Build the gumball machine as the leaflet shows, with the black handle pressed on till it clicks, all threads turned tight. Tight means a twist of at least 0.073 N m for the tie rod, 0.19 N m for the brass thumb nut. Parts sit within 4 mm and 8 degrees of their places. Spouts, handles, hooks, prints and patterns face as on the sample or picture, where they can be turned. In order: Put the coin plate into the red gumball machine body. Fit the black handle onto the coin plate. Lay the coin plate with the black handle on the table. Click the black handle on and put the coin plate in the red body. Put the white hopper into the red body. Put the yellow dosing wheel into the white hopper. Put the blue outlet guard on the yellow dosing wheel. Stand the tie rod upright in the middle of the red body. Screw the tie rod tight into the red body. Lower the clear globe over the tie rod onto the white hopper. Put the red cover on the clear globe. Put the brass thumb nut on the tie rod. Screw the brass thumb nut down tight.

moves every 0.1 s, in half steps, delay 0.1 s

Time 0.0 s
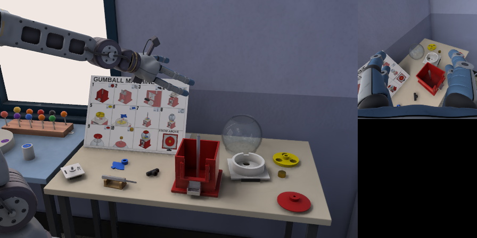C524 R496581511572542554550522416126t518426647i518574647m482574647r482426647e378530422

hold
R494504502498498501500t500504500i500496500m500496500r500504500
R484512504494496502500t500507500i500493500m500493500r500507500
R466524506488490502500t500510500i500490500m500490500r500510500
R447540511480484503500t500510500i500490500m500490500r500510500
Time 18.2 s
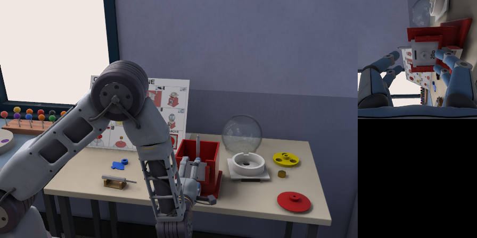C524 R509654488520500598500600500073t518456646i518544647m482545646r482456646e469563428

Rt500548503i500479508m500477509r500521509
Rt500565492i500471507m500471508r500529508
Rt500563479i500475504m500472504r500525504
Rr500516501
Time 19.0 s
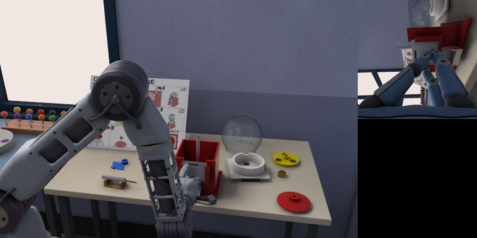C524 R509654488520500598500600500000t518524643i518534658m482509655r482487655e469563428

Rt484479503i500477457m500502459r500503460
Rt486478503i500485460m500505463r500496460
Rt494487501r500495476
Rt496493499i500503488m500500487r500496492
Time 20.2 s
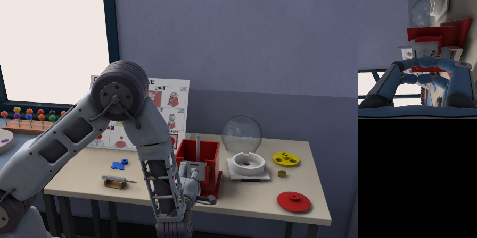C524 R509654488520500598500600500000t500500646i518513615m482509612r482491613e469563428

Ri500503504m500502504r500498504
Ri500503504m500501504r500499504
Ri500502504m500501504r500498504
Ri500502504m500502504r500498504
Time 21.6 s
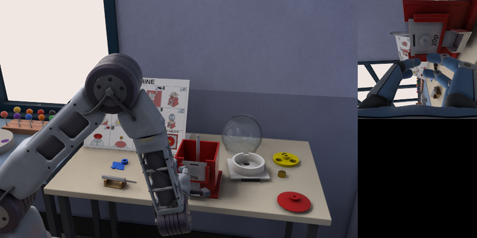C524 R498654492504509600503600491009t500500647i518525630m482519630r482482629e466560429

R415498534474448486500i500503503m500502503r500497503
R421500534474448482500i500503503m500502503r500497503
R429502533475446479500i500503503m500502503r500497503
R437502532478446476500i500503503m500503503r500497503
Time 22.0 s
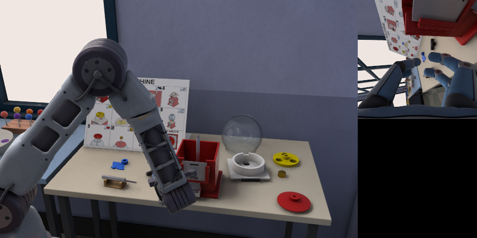C524 R478655499468530590522595477013t500500647i518529634m482522634r482478634e456552438

R446502533480448475500i500503503m500503503r500497503
R453502535481448473500i500503503m500503503r500497503
R458502537481448473500i500504502m500503503r500497503
R465500539482448470500i500504502m500503503r500497503
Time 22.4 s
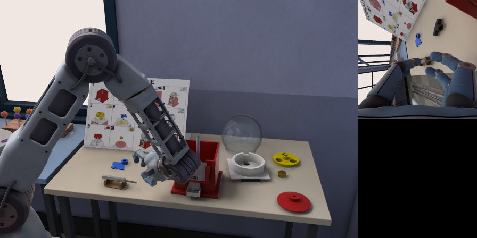C524 R469655504448547571545586476017t500500647i518533638m482525637r482475637e451549445

R471502543484448470500i500504502m500503503r500497503
R476502545486448469500t500499500i500503502m500504503r500497503
R480502550488450468500i500503502m500504502r500496502
R482502554490450467500i500503502m500504502r500496502
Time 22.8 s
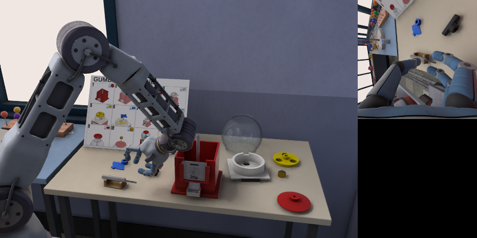C524 R462656514439568541571570491022t500500647i518538640m482530641r482470641e442546458

R483502558490450467500i500504502m500504502r500496502
R486502559489452466500i500504502m500504502r500497502
R490504559490454463500i500504502m500504502r500497502
R493506560490454461500i500504502m500504502r500497502
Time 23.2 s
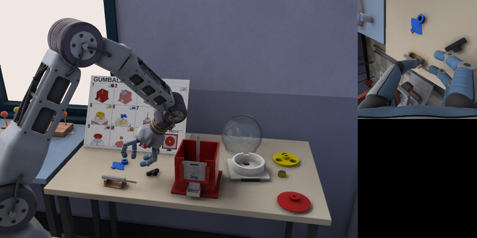C524 R459657523446582518584553511026t500500647i518542642m482534643r482466643e437546466

R496508559491454459500i500504502r500496502
R501512555490456457500i500504501m500504502r500496502
R508516550492460456500i500504501m500504502r500496502
R514520544492462456500i500505501r500497501
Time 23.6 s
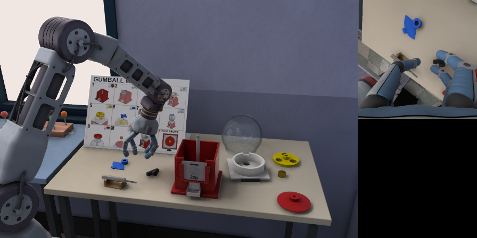C524 R460660534470595498589529536031t500500647i518547644m482539646r482462646e429546475

R521520535494466455500r500498501
R523522528496470461500i500504501
R520526520497476469500i500504501
R516532513499484479500i500504501
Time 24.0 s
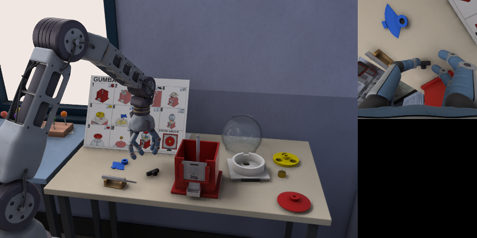C524 R465665542502600490582504557037t500500647i518553646m482541647r482459647e423548483

R508532505500492487500i500504501
R503526501
Ri500502500
hold
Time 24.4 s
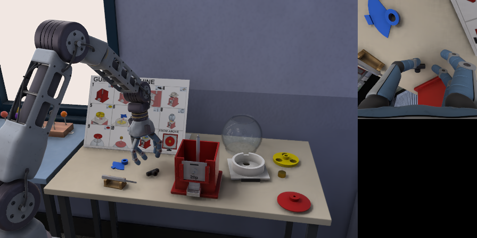C524 R466670542507599490580500560041t500500647i518557647m482541647r482459647e423549485

hold
hold
R505504492500498500500
R513508482
R518518474
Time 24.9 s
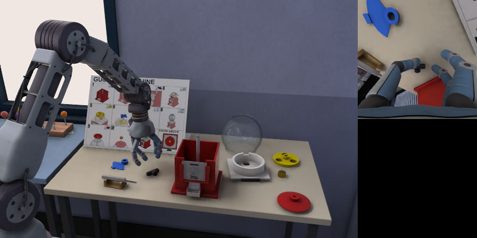C524 R468671541508599490579500561042t500500647i518557647m482541647r482459647e424549484

R517526472
R513534478
R508534488500498500500
R505528492
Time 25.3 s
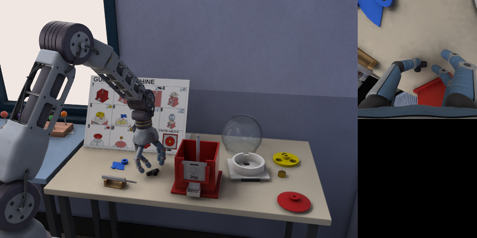C524 R470677537507599490579500561042t500500647i518557647m482541647r482459647e427551485

R507516491
hold
hold
R500502500
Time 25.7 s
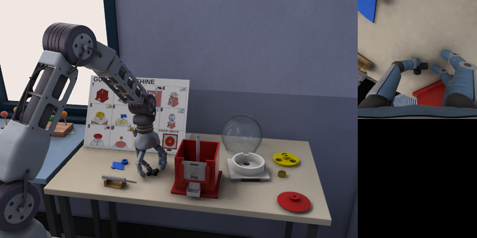C524 R471679535508599491579500561042t500500647i518558646m482541647r482459647e428551485

Ri500499501
hold
R502500499
hold
R502500499
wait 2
Ri500500499m500491500r500510500
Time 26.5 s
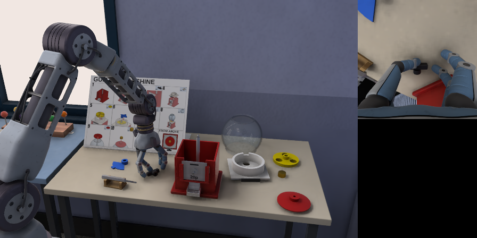C524 R472678535508599491579500561041t500500647i518557647m482541647r482459647e428551485

Rm500489500
Ri500500498m500488499r500512499
Ri500500499m500489499r500512498
Ri500501500m500488498r500512498
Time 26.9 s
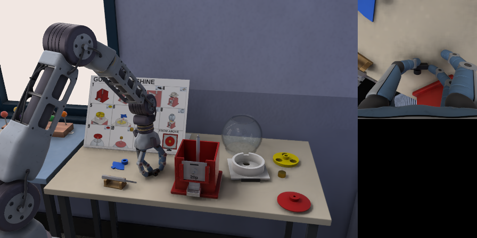C524 R472679535508599490579500561041t500500647i518557646m482532647r482468647e428551485

Rm500487497r500513497
Ri500500501m500488497
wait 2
R500488500
R499474498500498500500
R501454491501490502500
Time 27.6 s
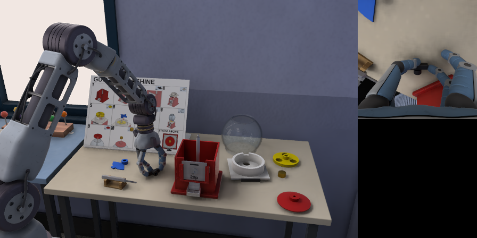C524 R471677535508599490579500561042t500500647i518557646m482531646r482469646e427550484

R503442484501480502500
R505432474499466503500
R507430467500454504500
R511430460498446505500
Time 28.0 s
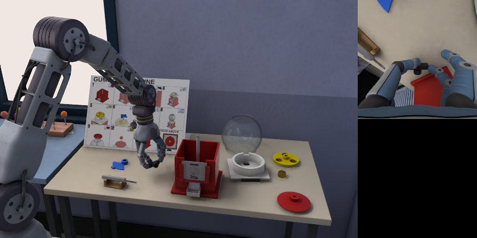C524 R472667532508599492570501572041t500500647i518557646m482531646r482469646e424545478

R513430455498442505500
R516434451498440505500
R521438447500440504500
R525446446499440503500
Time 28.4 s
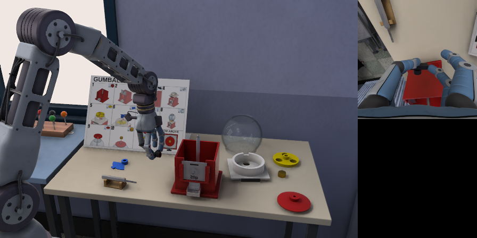C524 R475653524507600494537503593041t500500647i518557646m482531646r482469646e420539466

R527452445497438503500
R530460444497438503500
R533466445497440503500
R537474444497440503500
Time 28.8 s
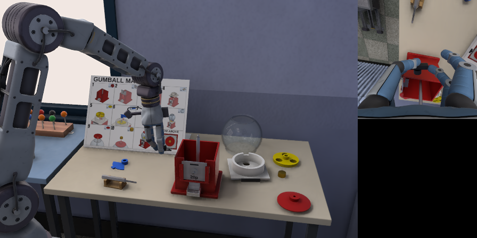C524 R481642511507600496489504599041t500500647i518557646m482531646r482469646e416534455

R539482445497440503500
R541492444497440503500
R541500444497438503500
R544510445497438503500
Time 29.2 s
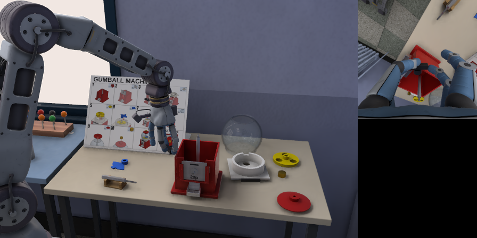C524 R488639501506600498454505589041t500500647i518557646m482531646r482469646e417534451

R546518446496440506500
R548530450496440506500
R546542453496440506500
R543550456498442505500
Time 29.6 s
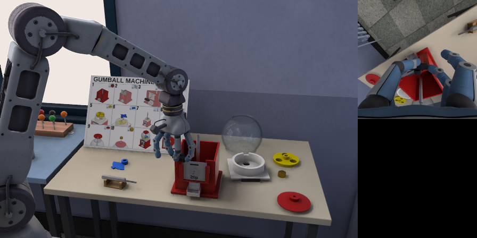C524 R497642490504600498421504561041t500500647i518557646m482531646r482469646e423535450

R541556461498448507500
R535550474498456507500
R528540490500466504500
R520522508501480502500
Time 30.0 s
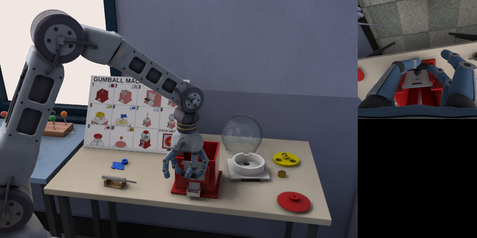C524 R505653483500600497404500529041t500500647i518557646m482531646r482469646e433540451

R512510521500492500500
hold
R501500508
hold
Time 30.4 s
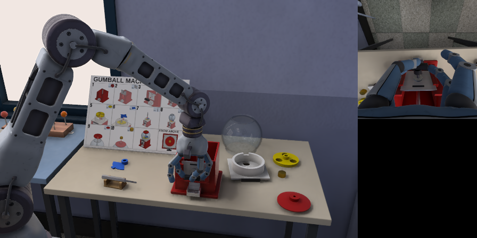C524 R508656485499600497402500520041t500500647i518557646m482531646r482469646e437542453

hold
R500502504
R500504511
R502502516
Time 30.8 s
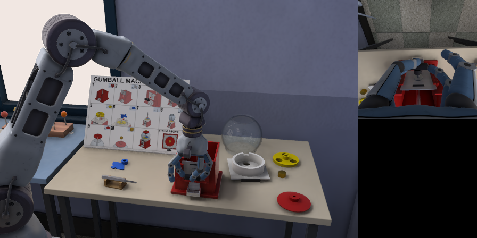C524 R508656486499600497402500520041t500500647i518557646m482531646r482469646e437542453

R504500516
R503500514
R502500512
hold
